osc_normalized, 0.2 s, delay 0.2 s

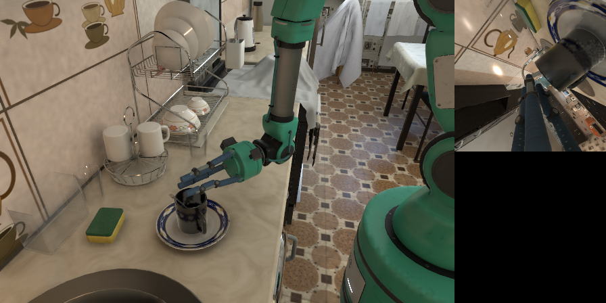R 564 -35 139, 63 77 0, 0 0 -100, 25. Camera 326 521 607, 21 -82 -53, -97 -24 0

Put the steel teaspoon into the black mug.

[-0.112, -0.131, 0.124, -0.147, 0.130, 0.006, 0.02]
